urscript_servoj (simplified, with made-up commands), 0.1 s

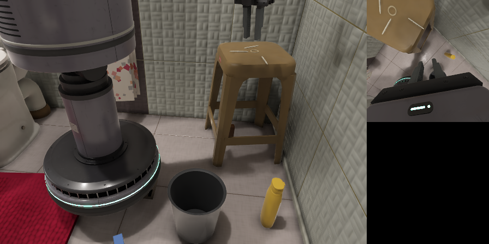R joints 45 64 90 -2 22 -47, 403 -370 654, 10 -7 -99, -13 -99 5, 28. Torso joints 66. Camera -412 -675 897, 67 48 -58, 58 -81 0
servoj([0.7913, 1.1249, 1.5687, -0.0314, 0.3865, -0.8174])
rq_move(191)
set_torso([0.066])

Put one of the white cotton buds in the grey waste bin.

servoj([0.7084, 1.1838, 1.5077, 0.0371, 0.3059, -0.6976])
